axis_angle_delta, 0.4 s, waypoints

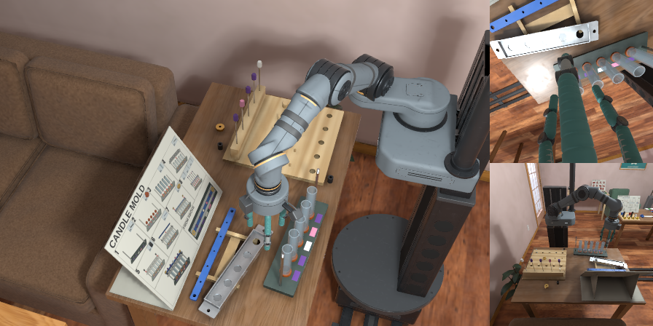R 403 437 203, 0 0 -100, 27 -96 0, 80. Base. Camera 241 1234 1498, 16 -60 -78, -97 -25 -1

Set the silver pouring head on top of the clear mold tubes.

position: 4.8 3.1 -6.7; rotation: 0.29 -0.15 -0.95 2.8; gripper: 9.0
base: 0.0 0.0 0.0
